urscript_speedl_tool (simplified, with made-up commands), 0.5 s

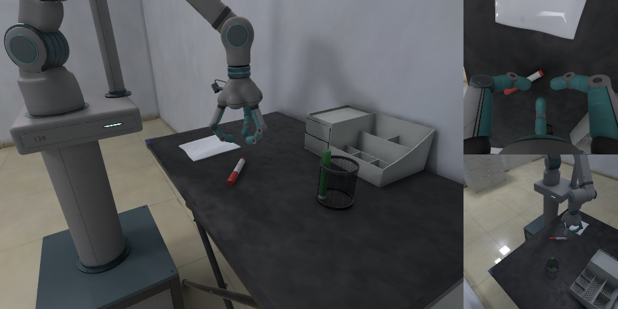R 17 314 746, 1 100 0, 98 -1 22, 42, tips 0 -31 161, 27 15 161, -26 15 161. Camera 1129, -2 43 90, 100 4 0

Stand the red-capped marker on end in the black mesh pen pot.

speedl(in_tool([0.003, -0.003, 0.071, 0.03, 0.01, -0.03]), a=5)
rq_move(197)
set_thumb([0.000, 0.000, 0.000])
set_index([0.000, 0.000, 0.000])
set_middle([0.000, 0.000, 0.000])
